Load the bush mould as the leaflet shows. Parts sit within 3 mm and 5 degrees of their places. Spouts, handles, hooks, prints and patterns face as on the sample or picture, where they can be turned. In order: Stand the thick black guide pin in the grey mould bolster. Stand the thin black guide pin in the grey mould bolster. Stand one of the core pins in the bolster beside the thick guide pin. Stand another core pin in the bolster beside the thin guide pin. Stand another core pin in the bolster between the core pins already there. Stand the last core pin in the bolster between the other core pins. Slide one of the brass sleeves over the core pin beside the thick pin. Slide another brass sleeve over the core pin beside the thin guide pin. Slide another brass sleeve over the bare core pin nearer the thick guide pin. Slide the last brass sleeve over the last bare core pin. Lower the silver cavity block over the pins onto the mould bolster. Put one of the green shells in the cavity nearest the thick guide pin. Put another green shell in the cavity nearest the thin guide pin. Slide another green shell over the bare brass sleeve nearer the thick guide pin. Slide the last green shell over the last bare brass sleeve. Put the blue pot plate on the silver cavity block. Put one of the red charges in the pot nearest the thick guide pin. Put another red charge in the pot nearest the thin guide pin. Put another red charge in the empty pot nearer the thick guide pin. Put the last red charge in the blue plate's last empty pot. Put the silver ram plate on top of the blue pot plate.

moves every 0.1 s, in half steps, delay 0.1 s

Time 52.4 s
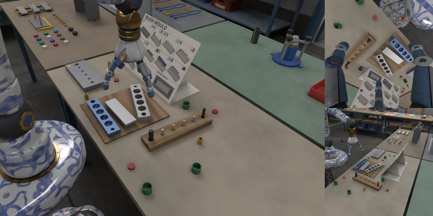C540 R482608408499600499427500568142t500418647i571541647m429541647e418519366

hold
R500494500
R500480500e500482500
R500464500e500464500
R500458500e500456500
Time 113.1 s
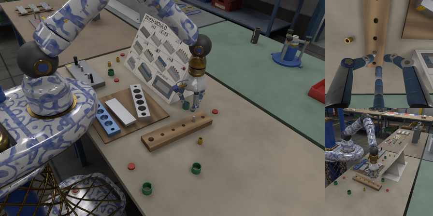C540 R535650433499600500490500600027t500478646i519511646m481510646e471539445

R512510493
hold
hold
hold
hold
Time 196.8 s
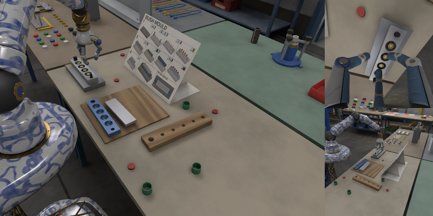C540 R419648515500600501409500458047t500468647i527516646m473516647e406544443

R589486439498532499500e524468474
R591484440498532499500e530474474
R590484441498534499500e532480475
R591486444500534500500e533484478
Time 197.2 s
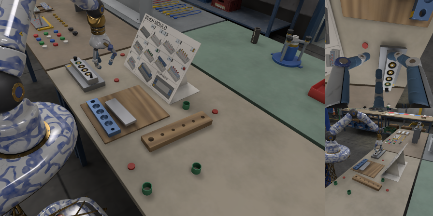C540 R441644499500600501401500486048t500468647i528516646m472516647e412536436

R595486446500534500500
R597486447498534499500
R597486451498534499500
R596486453500534500500
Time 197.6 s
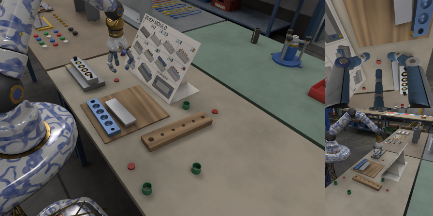C540 R462641486501600501401500513048t500468647i528516646m472516647e421533432

R600484455500534500500
R600484457498532499500e540514499
R601486460498534499500e541520502
R601486462500534500500e547524498
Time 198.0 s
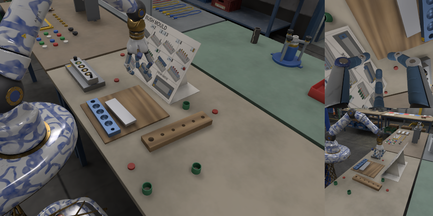C540 R484638476500600500407500538048t500468647i528516646m472516647e430535430

R602486463500534500500
R603486465500534500500
R602490467500532500500
R602494467501532498500
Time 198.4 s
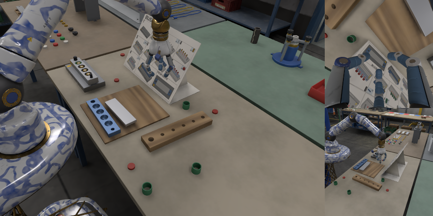C540 R507635468500600500421500561048t500468647i528516646m472516647e442542429

R596504471501532498500
R585522475501528498500
R561552483501520498500
R538576490501512498500
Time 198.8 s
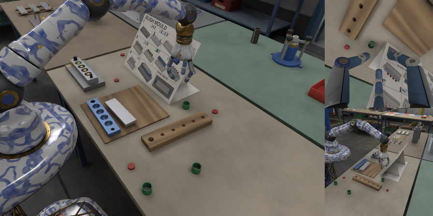C540 R528636462500600500437501578048t500468647i528516646m472516647e457554427

R523584493501508498500
R515578496e515550510
R510556498500502500500
R504536500
